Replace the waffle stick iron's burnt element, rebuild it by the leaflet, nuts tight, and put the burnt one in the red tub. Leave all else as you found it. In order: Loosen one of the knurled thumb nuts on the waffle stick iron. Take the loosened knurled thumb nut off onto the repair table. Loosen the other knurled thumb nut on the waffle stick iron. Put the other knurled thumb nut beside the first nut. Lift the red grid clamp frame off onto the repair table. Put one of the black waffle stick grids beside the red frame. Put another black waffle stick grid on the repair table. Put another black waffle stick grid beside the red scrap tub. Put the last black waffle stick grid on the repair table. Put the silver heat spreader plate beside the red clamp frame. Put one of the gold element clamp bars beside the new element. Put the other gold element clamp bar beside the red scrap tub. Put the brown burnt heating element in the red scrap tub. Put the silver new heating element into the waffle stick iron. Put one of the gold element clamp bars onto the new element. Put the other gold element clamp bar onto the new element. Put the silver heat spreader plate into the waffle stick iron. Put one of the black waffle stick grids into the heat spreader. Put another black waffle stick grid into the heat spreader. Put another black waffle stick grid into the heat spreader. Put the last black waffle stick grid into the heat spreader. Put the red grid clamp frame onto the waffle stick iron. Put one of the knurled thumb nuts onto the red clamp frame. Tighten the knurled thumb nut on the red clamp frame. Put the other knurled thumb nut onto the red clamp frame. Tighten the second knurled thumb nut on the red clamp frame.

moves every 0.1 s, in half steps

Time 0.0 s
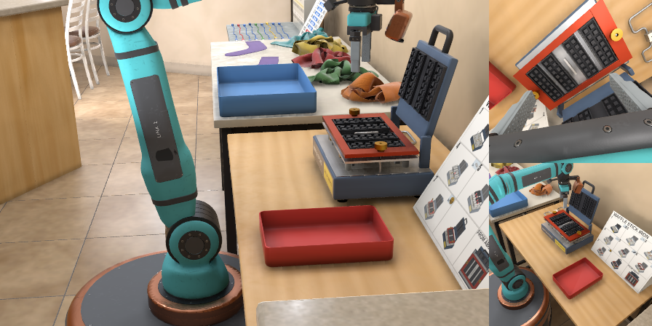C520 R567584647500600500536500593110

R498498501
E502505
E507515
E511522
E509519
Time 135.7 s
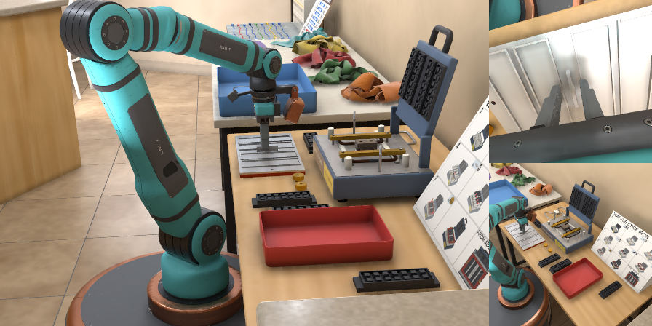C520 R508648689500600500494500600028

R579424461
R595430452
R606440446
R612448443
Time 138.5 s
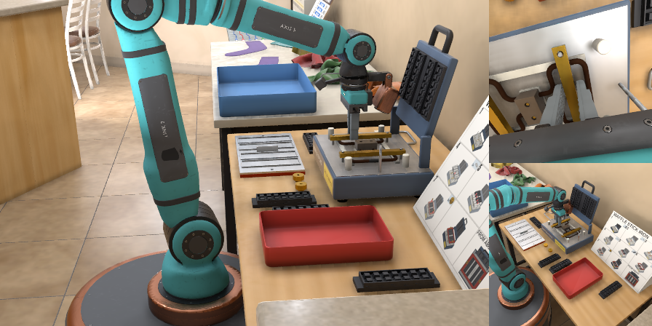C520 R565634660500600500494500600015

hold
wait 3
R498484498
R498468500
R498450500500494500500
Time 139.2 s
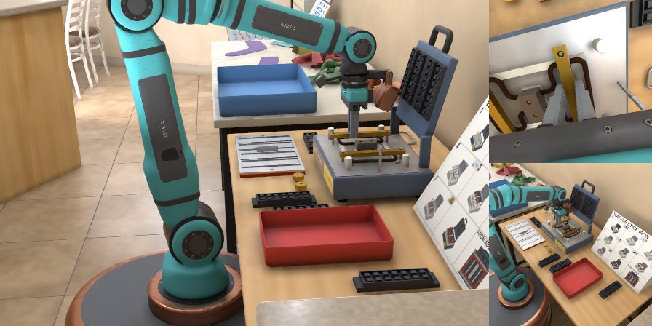C520 R565632660500600500494500600015

R498438504500484498500
R494422524500464498500
R493412550500444498500
R488428585500426500500
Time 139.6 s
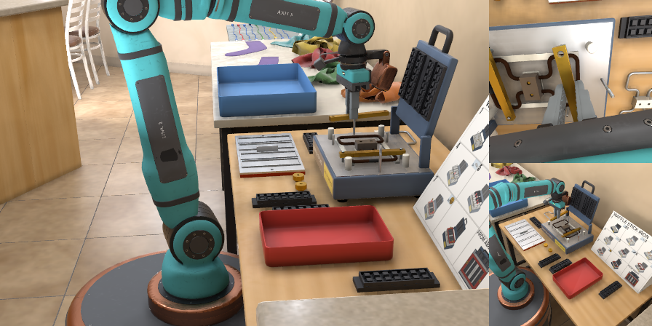C520 R564619664501600500472500596015

R484456611500418500500
R482494629500414500500
R480522635502414501500
R482548629502414501500
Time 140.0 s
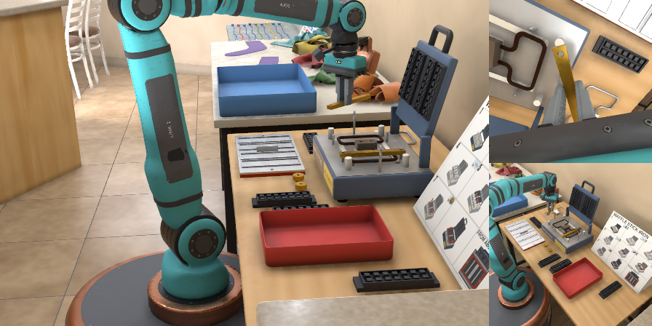C520 R562618685501600499430501572015

R481568621502414501500
R484590604501414501500
R486606588501414502500
R489620565503414501500
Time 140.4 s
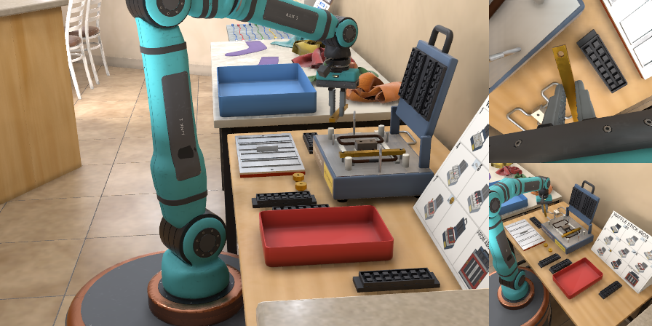C520 R560633702500600499405500530015

R491624544502418499500
R493610522502436500500
R495586511502458500500
R498560502
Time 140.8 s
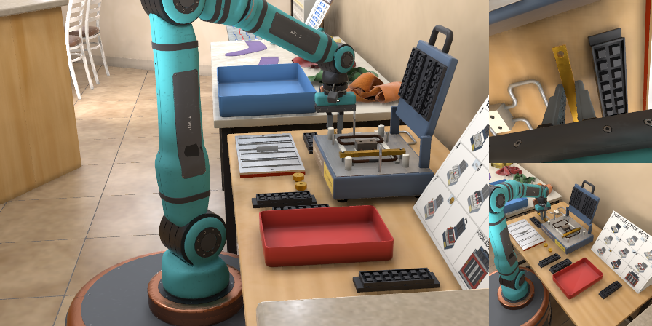C520 R559651706500600500400500496015

R498538500
R498520498
hold
hold
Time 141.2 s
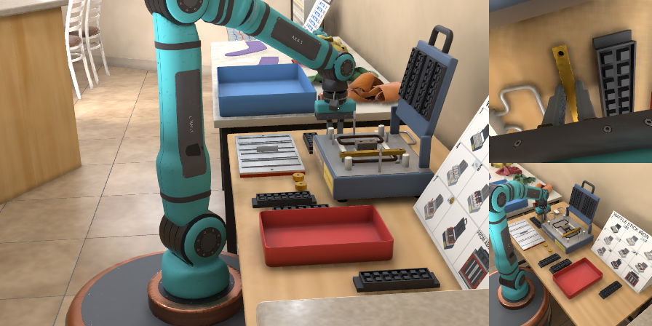C520 R559655706500600500400500494015

R498498500
hold
hold
R498498500500500500513
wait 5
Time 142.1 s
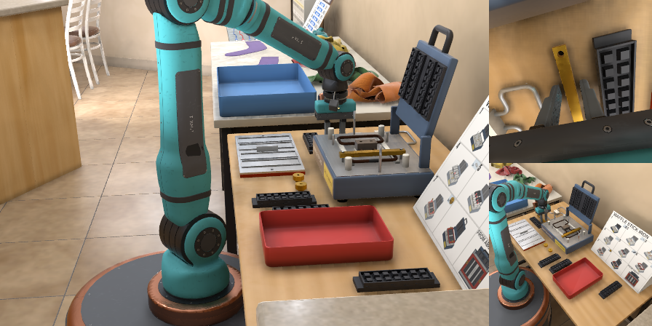C520 R559655706500600500400500494028

R498484498
R498468498500502500500
R497440490500516498500
R495418476500534500500
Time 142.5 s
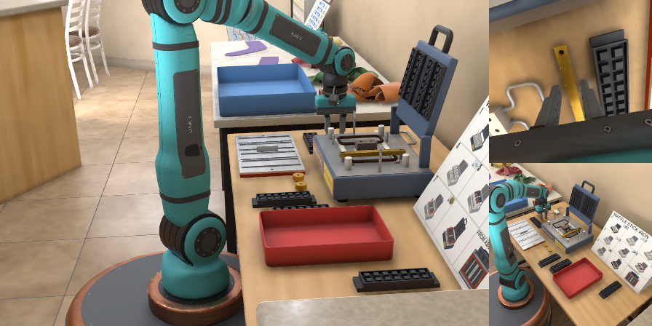C520 R559651706500600500400500496028

R494404450500550500500
R493402422500560500500
R491412398500566500500
R491424384500568500500
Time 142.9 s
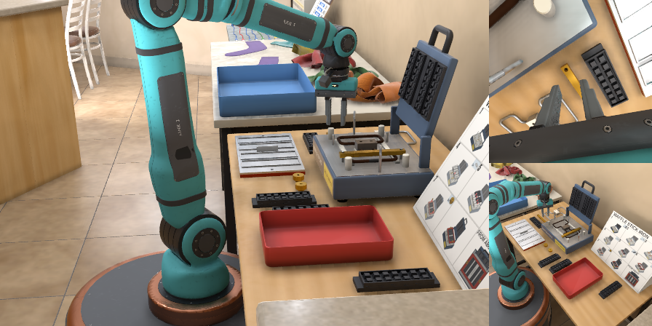C520 R558634693500600501405500532028

R492438376500568500500
R496448368497566499500
R498458364497566499500
R500464362497566499500
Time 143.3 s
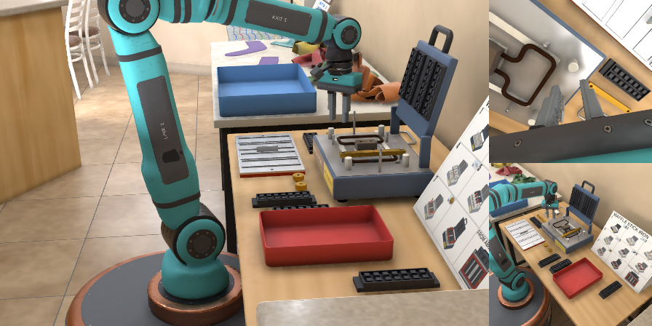C520 R558626672500600501424499565028

R503472361497568500500
R508476360497568500500
R513482360497568500500
R520486362497566500500
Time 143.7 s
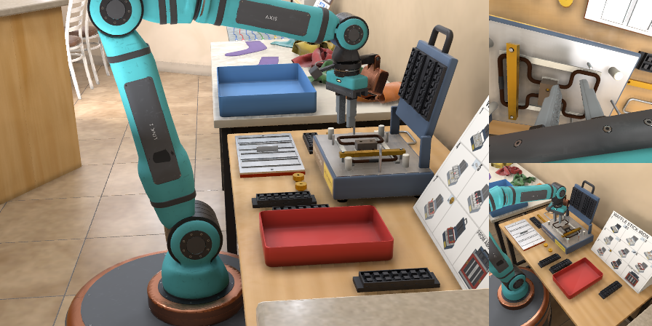C520 R559622649500600501455499589028

R527494364498566499500
R535502373498562499500
R536514402498552499500
R532522436498538500500
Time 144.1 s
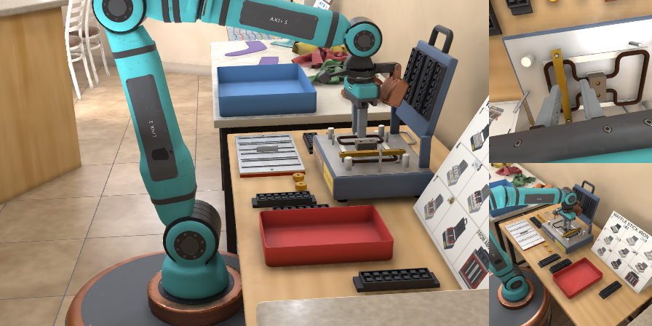C520 R565623630500600501487499599028

R520520467496522499500
hold
hold
hold
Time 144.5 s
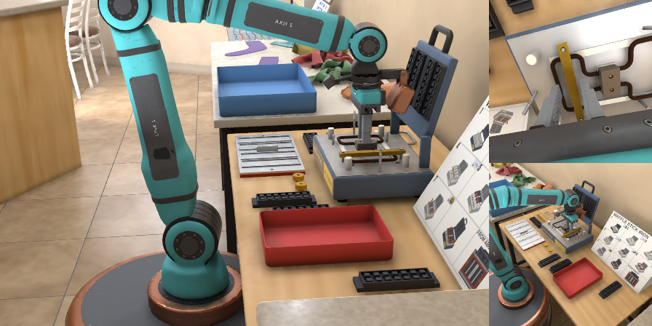C520 R567625627500600500494500600028

R498498500500500500500
hold
R500506502
R500520502
R500534502
R500538500
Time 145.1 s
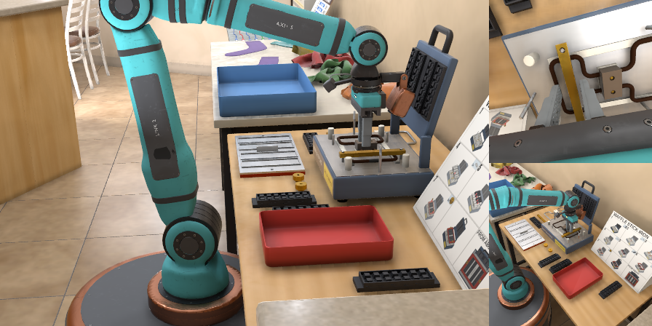C520 R567628627500600500494500600028

R500536500
R498530500
R498520500
R498510500
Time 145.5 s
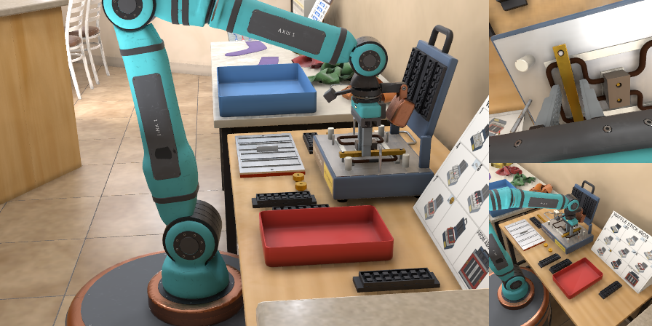C520 R567634627500600500494500600028

hold
hold
R498498500500500500472
hold
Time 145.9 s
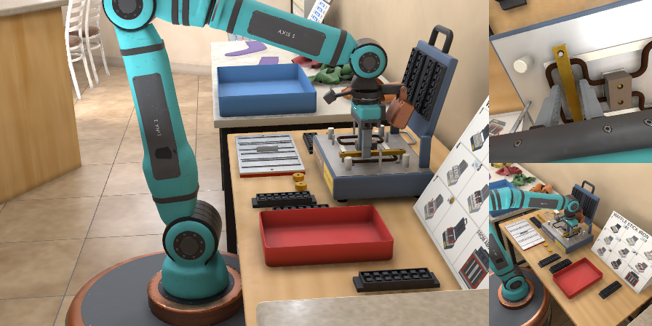C520 R567634627500600500494500600020

hold
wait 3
R498484502
R498468502
R498452500500496500500
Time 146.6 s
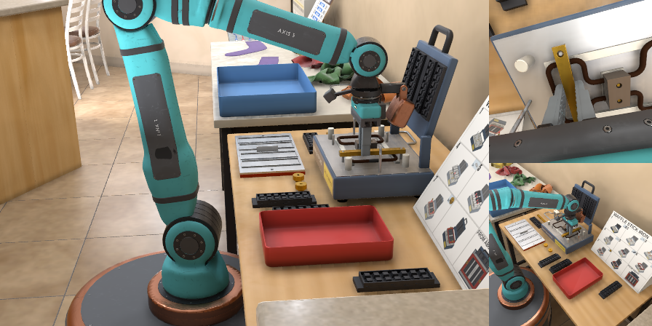C520 R567633627500600500494500600015

R498442496500488500500
R501426478500470500500
R506416454500452500500
R510424421500438500500
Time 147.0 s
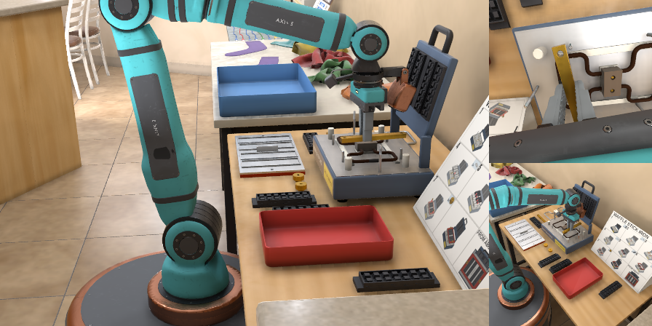C520 R567622624500600500480500598015

R514448393500430500500
R516478373500426500500
R517502366498424499500
R517522366498424499500
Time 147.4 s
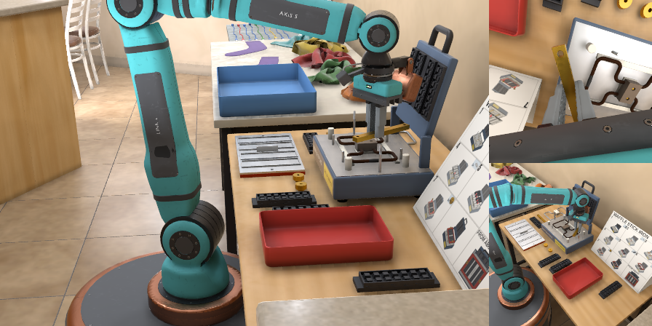C520 R570616606500600501442499582015

R515540368498424499500
R514556376497424500500
R513570383497426500500
R512586397497426500500
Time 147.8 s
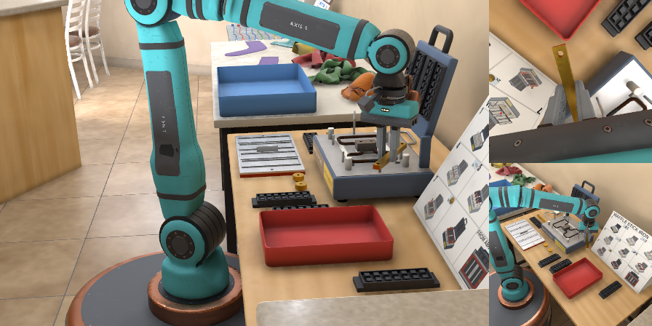C520 R573624585500600501413500550015

R509602412498426501500
R509614435500426500500
R504618455500430500500
R502604477500446500500
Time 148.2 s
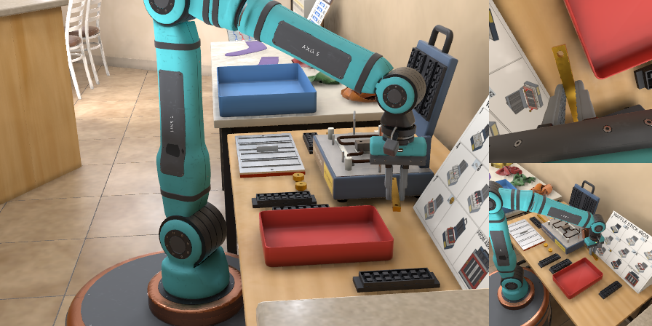C520 R575642572500600501400500510015

R499580490498464498500
R498554498
R498536502
hold
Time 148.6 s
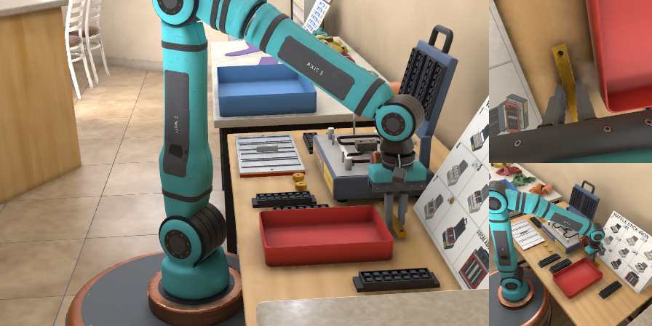C520 R575654571500600500400500494015

hold
hold
hold
R500500500500500500513
hold
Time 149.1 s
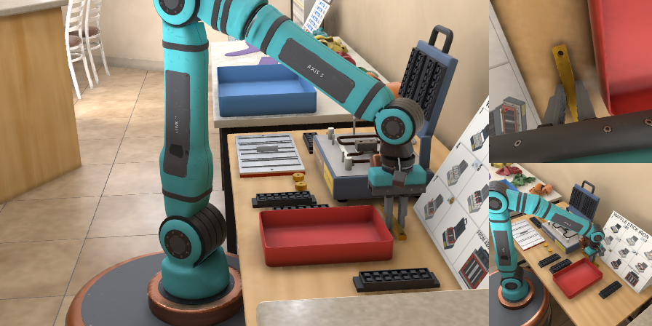C520 R575655571500600500400500494022

hold
R498498502
hold
hold
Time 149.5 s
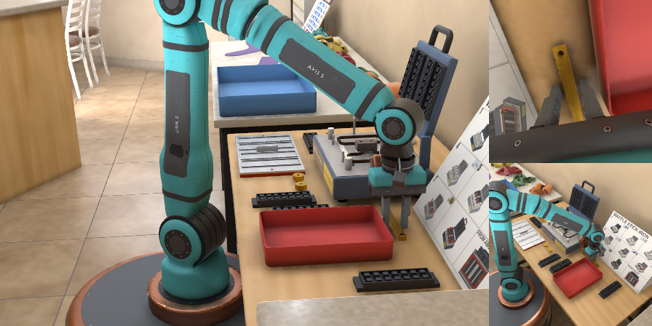C520 R575655571500600500400500494028

hold
R498476506
R497452514500500500516
R496418532
R495398552
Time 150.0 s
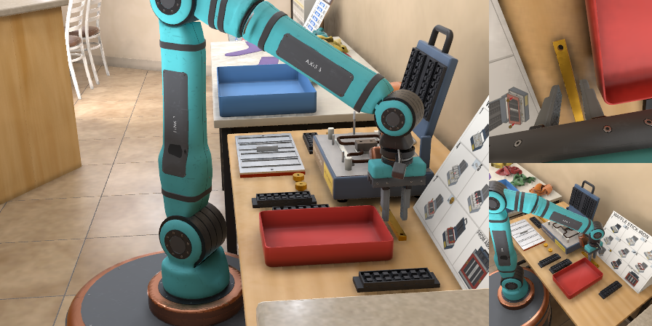C520 R575649573500600500400500494028

R491386574
R491388590500504500500
R488396601500524500500
R487406611502548500500
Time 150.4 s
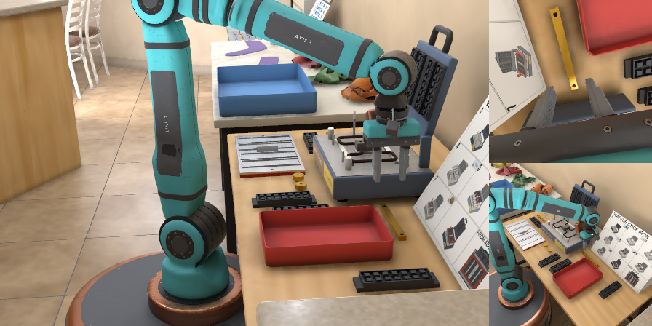C520 R573631586500600499400500497044

R487416620502576500500
R486426627502594500500
R486442634502604500500
R485458638502608499500
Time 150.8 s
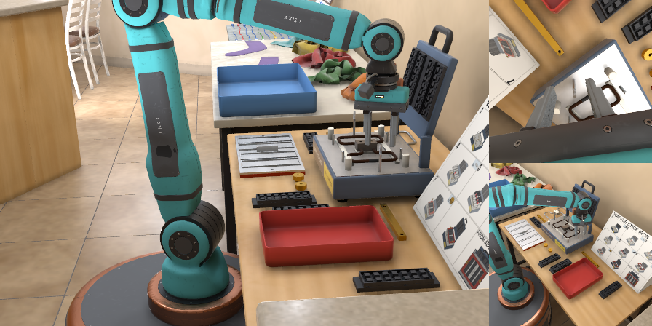C520 R571619606500600499410500543044

R485478640502608499500
R484496639502606499500
R486518637503604500500
R486536629503602500500
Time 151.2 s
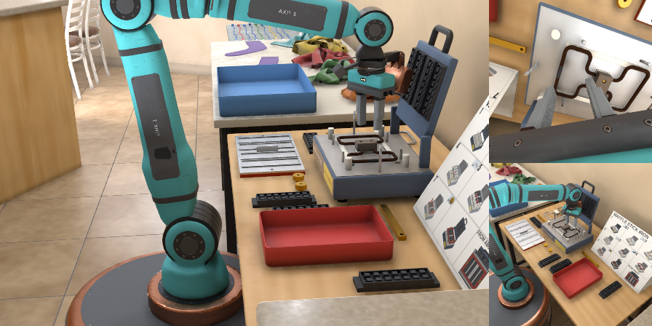C520 R569617629500600499450501587044

R490546602503588499500
R491546572503568499500
R494534540502540499500
R495518518502520500500
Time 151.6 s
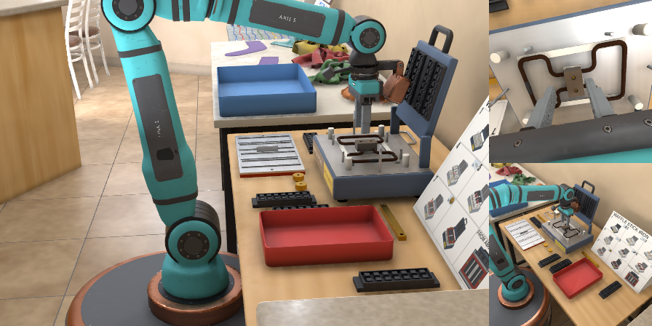C520 R568624643500600500491500600044

hold
hold
hold
R500514500
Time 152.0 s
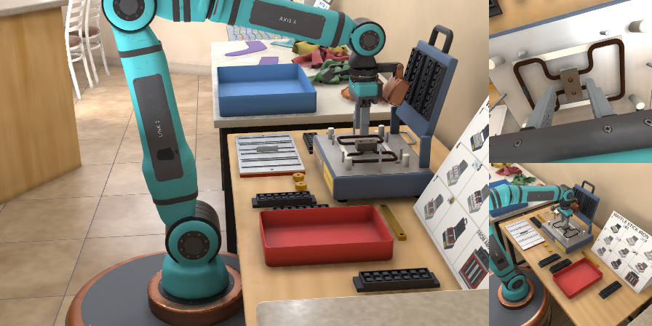C520 R568625644500600500494500600044

R500528500
R498538500
R498538500
R498532502
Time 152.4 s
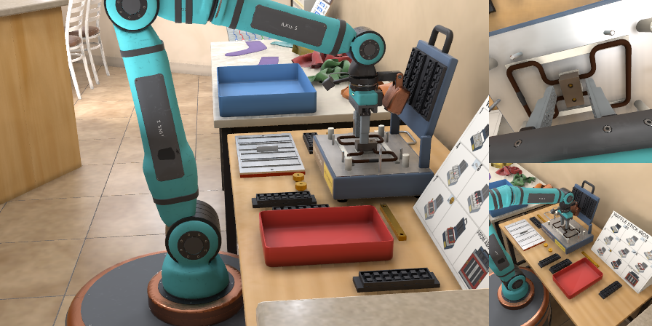C520 R568631644500600500494500600044

R498526502
R498516500
R498508500
hold
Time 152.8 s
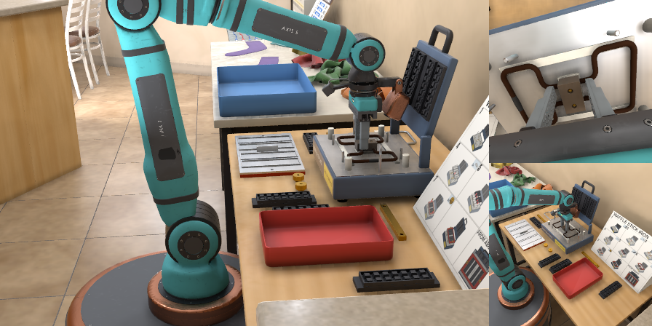C520 R568634644500600500494500600044

R498498500500500500460
R498498500500500500460
R498498500500500500466
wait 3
R498482500
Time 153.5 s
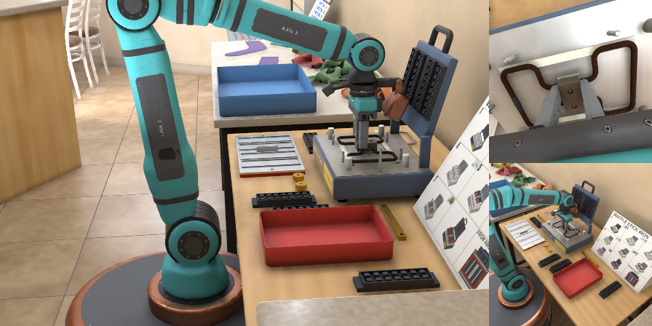C520 R568634644500600500494500600029

R498468500
R498452500
R498446498500502498500
R495436492500512500500
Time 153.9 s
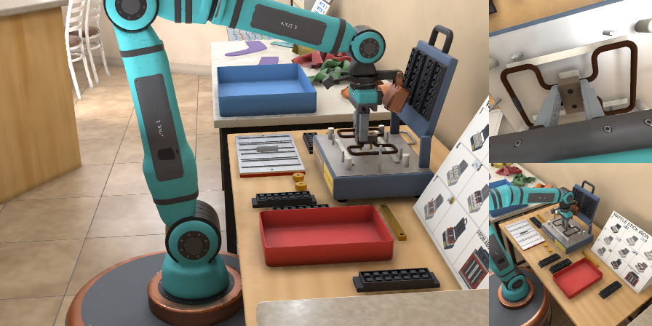C520 R568628644500600500494500600029

R491426479500524500500
R482424457500536500500
R472428434500544500500
R464442414500548500500
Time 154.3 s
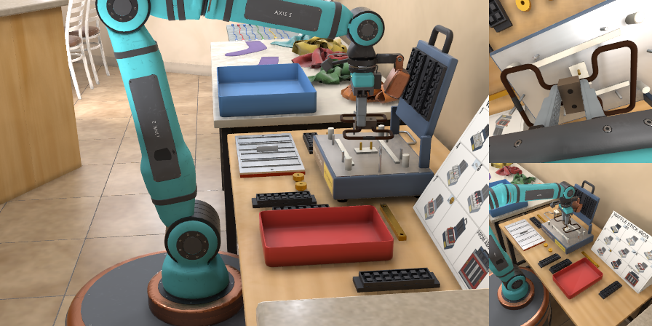C520 R566617638500600501511499599029

R459454402498550500500
R458470394498550500500
R457482391498550501500
R456492390498548501500
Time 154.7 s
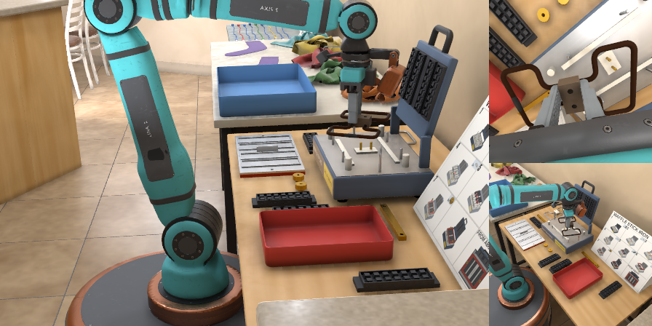C520 R560611624500600501536499593029

R455498389498548501500
R456506390498548501500
R455512389497550499500
R456518392497550499500
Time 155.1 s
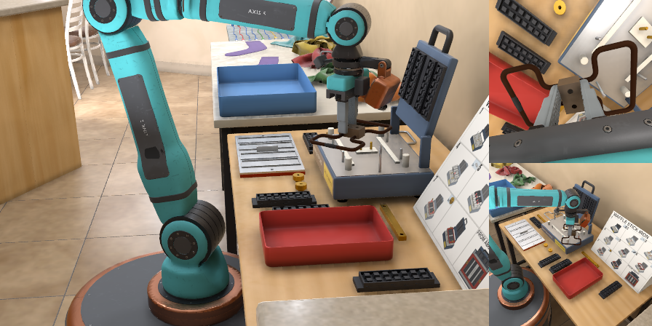C520 R553612603500600501563499578029

R456524391497550500500
R457528392499548501500
R456534394499548501500
R457538397499550502500
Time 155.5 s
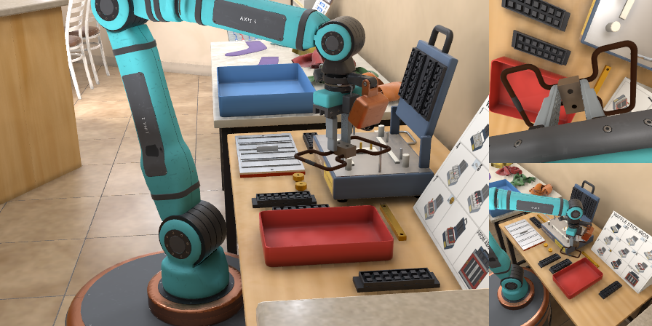C520 R546616586501600501582499557029

R459544398497550500500
R459550401497550501500
R461556403497548501500
R464562409497548501500
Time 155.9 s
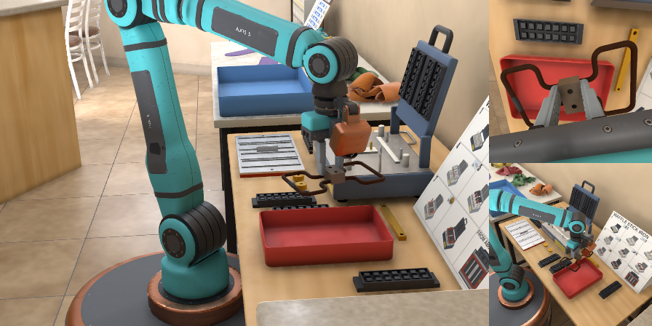C520 R539624569501600501595499532029

R466568419497546501500
R474564442498538501500
R483552462498528502500
R492532483498518502500
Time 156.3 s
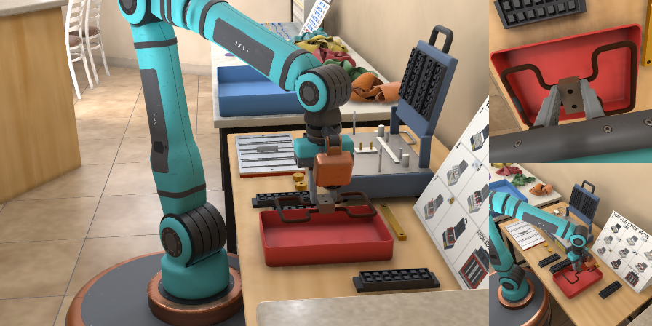C520 R535635558500600500600500509029

hold
hold
hold
hold
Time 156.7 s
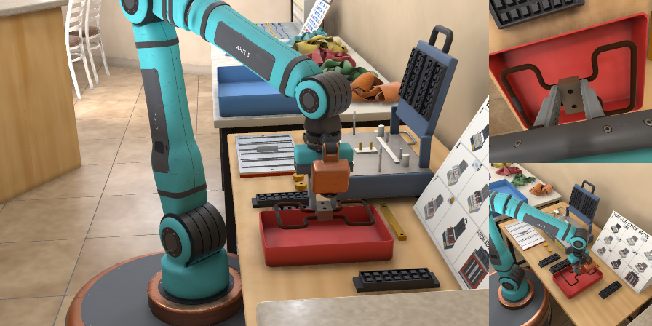C520 R535637557500600500600500505029

R498520500500498500500
R498544500
R496568500
R498574502
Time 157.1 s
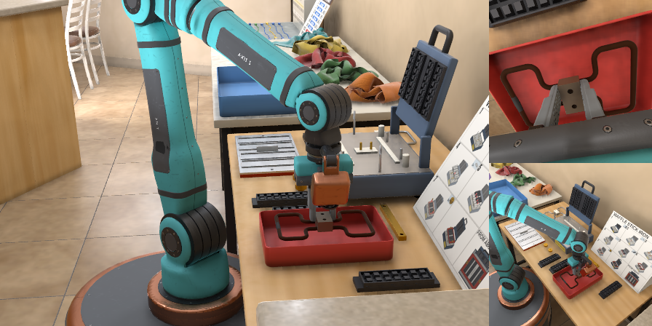C520 R535644557500600500600500506029

R498562502
R498546502
hold
R498510502
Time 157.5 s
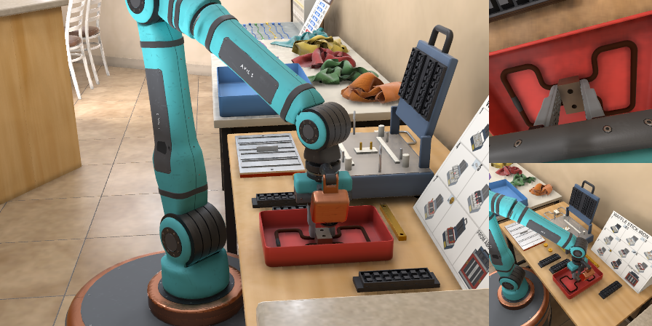C520 R535652557500600500600500506029

hold
hold
R498500502500500500515
hold
hold
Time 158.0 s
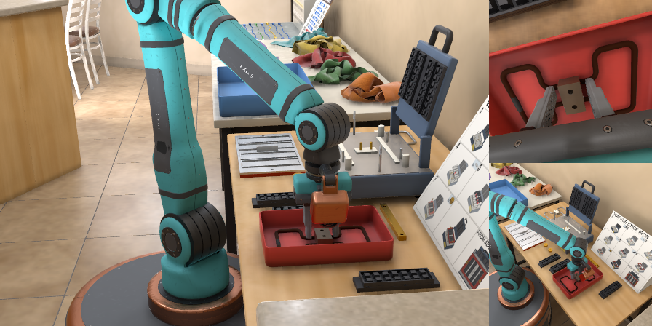C520 R534652557500600500600500506044

hold
hold
R500498500
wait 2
R498482500
R498464502
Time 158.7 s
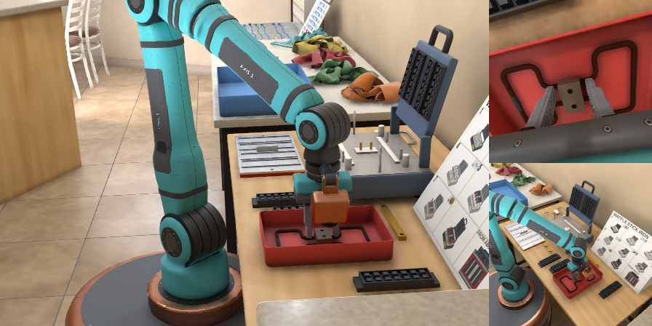C520 R535651557500600500600500506044

R499434512
R502412528
R509402559
R513406587500494500500
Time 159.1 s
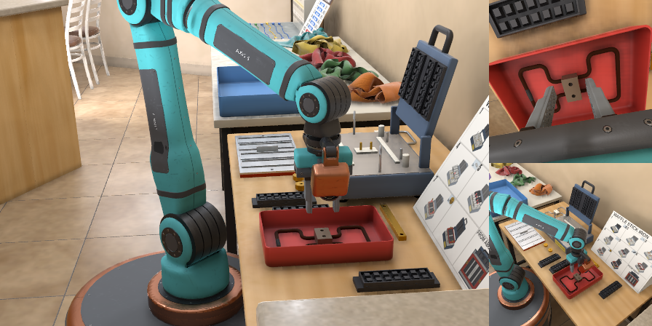C520 R535638562500600500600500506044

R520420613500472500500
R522436628500446500500
R525454637502424500500
R527466641502414500500
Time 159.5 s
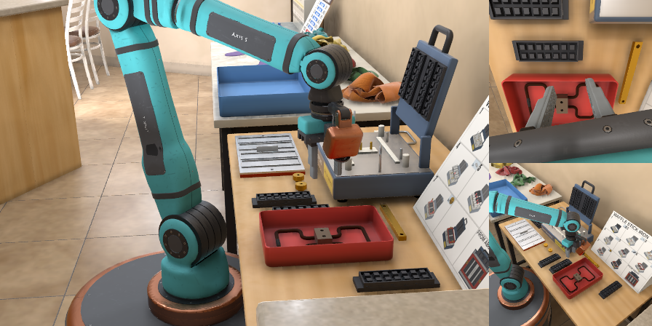C520 R539628583500600499594501535044

R529476645502412501500
R532482645503410499500
R533488646503410499500
R532492646503410500500
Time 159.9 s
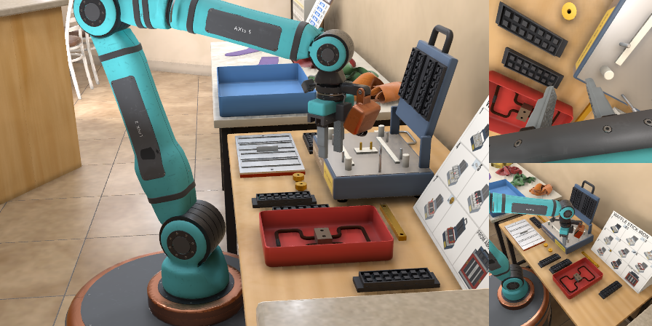C520 R545625607500600499565501576044

R536496646503410500500
R538500644503410500500
R541502645503410498500
R541506643504412498500
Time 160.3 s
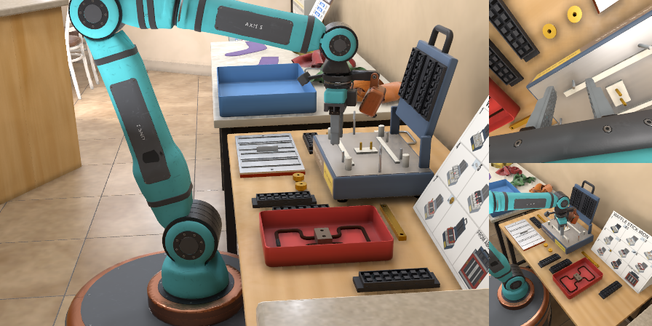C520 R551625630500600499519501598044

R544506644504412499500
R545508643502412500500
R549512642502410500500
R550514641502410500500
